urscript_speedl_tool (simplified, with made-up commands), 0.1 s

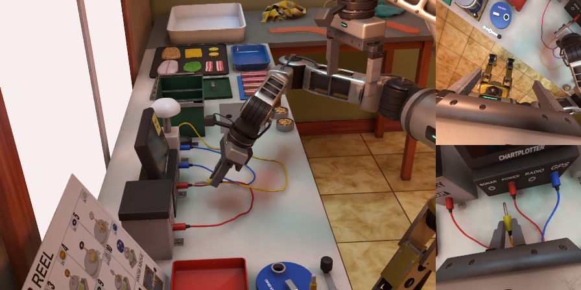R -36 695 1075, -50 87 -2, -5 0 100, 15. L 236 371 909, 0 100 0, -39 0 92, 110. Base. Camera 769, -2 49 87, 100 4 0

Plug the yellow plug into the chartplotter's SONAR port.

right: speedl(in_tool([0.032, -0.098, 0.086, -0.04, -0.02, 0.05]), a=5)
right: rq_move(254)
left: speedl(in_tool([0.000, 0.000, 0.000, 0.00, 0.00, 0.00]), a=5)
left: rq_move(0)
set_base([0.000, 0.000, 0.00])
